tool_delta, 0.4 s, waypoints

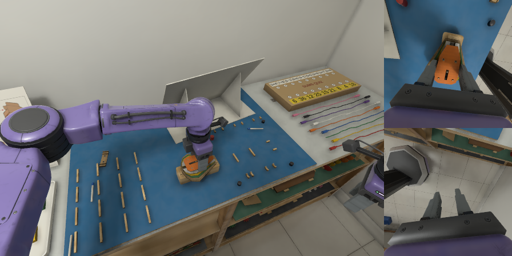R 419 477 203, 0 100 0, 71 0 70, 35. L 22 531 362, 2 100 0, 36 -1 -93, 55. Base. Camera 622, 0 72 69, 100 0 0

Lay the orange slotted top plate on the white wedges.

R500500500 L500500504500500500491 B500500500
